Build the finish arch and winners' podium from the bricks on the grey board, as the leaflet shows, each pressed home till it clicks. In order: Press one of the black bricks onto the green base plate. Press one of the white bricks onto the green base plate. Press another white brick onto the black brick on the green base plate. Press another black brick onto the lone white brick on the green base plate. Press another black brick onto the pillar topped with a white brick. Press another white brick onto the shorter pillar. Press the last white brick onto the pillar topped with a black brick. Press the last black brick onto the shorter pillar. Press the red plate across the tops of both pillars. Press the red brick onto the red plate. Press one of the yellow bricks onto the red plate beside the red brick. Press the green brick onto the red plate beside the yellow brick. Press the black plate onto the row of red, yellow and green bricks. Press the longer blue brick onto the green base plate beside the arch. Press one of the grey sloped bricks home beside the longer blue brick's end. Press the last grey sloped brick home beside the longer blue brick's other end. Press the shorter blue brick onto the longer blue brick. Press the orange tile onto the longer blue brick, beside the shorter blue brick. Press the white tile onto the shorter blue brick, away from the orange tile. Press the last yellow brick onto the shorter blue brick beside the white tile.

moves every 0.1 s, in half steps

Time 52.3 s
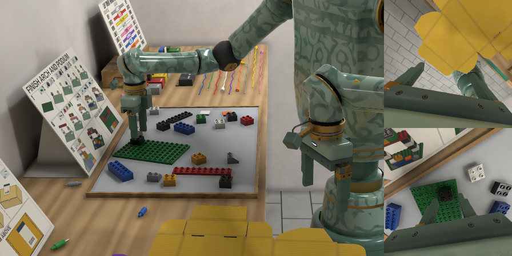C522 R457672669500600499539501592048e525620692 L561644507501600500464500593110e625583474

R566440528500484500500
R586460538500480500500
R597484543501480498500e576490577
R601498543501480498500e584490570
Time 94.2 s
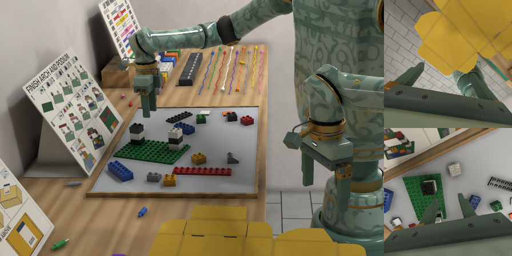C522 R464660680501600500527500596048e528606713 L561644507501600500464500593110e625583474

R440530567501490503500
R454544553501490503500
R473542531
R489534513501496503500
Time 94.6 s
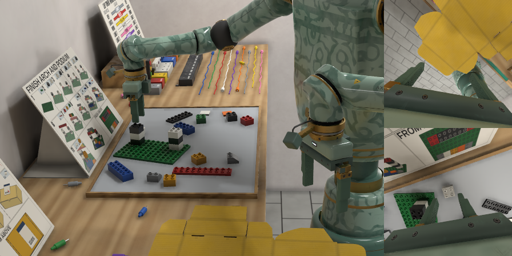C522 R455668690501600500522500598048e525608707 L561644507501600500464500593110e625583474

R499524502
R501514498
R500506500
hold
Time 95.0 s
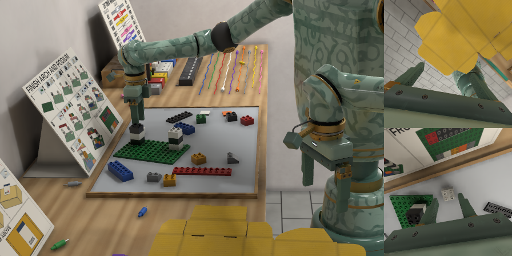C522 R455671690500600500521500598048e525609706 L561644507501600500464500593110e625583474

hold
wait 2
R502508501
R501518503
R501524503
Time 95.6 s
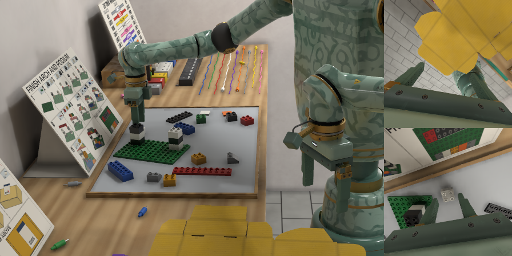C522 R455673690500600500521500598048e525610706 L561644507501600500464500593110e625583474

R500526500
R501522498
R500516500
R500508500500500500500
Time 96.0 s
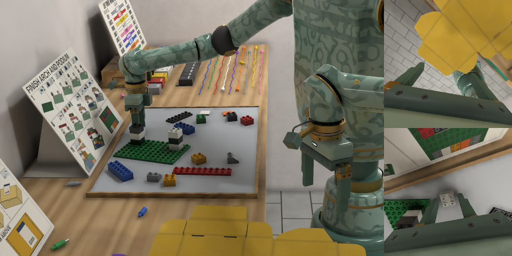C522 R455678690500600500521500598048e525612704 L561644507501600500464500593110e625583474

R500504500
hold
hold
R502498501500500500460
